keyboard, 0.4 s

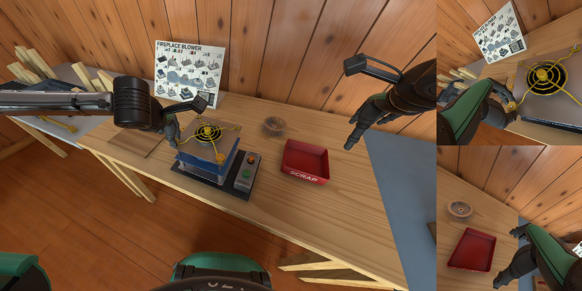R 348 266 277, 0 100 0, 63 0 78, 96, tips 15 -12 123, 21 106 124, 4 106 125, -13 107 122, -28 104 102. L -135 318 303, 0 100 1, 17 1 -98, 18, tips 16 -30 124, 24 -62 125, 6 -64 125, -10 -43 56, -22 -42 51. Base. Head 4 41. Camera 486, -1 75 66, 100 1 0

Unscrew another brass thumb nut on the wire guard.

L> d1 f1 q47 l1 x15 thumb -1 0 0
